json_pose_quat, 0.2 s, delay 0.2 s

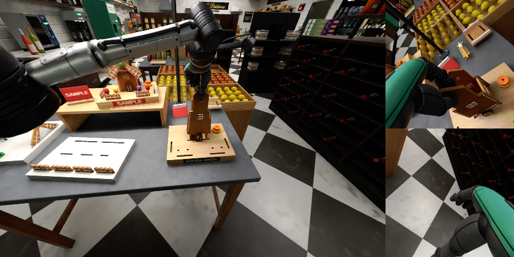R 278 -487 293, 1 0 -100, 78 -62 1, 96, tips 15 -12 123, 21 106 124, 4 106 125, -13 107 122, -28 104 102. L 588 -72 253, 4 -1 -100, -100 -1 -4, 2, tips 15 -39 125, 24 -56 126, 6 -56 126, -10 -42 56, -22 -42 51. Base. Head -4 30. Camera 163 -7 451, 77 -7 -63, -8 -100 1
{"right": {"position": [0.278, -0.487, 0.293], "rotation": [0.002, 0.901, 0.434, 0.002], "gripper": 0.096, "thumb": [0.015, -0.012, 0.123], "index": [0.021, 0.106, 0.124], "middle": [0.004, 0.106, 0.125], "ring": [-0.013, 0.107, 0.122], "little": [-0.028, 0.104, 0.102]}, "left": {"position": [0.588, -0.072, 0.253], "rotation": [0.010, -0.710, 0.704, -0.017], "gripper": 0.002, "thumb": [0.015, -0.039, 0.125], "index": [0.024, -0.056, 0.126], "middle": [0.006, -0.056, 0.126], "ring": [-0.010, -0.042, 0.056], "little": [-0.022, -0.042, 0.051]}, "base": [0.000, 0.000, 0.000], "head": [-0.078, 0.517]}

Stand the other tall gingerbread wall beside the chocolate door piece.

{"left": {"position": [0.588, -0.072, 0.231], "gripper": 0.000, "thumb": [0.016, -0.055, 0.119], "index": [0.022, -0.047, 0.123], "middle": [0.005, -0.048, 0.122], "ring": [-0.010, -0.043, 0.056], "little": [-0.021, -0.042, 0.051]}}
